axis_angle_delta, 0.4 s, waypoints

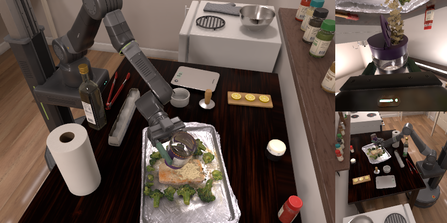R 674 -492 181, 66 -75 -8, 75 66 0, 74. Base. Camera 734 -954 786, -16 71 -68, 98 22 0

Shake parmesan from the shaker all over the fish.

position: -3.5 -0.5 -1.1; rotation: 0.56 0.82 0.13 0.4; gripper: 6.9
base: 0.1 0.0 0.0
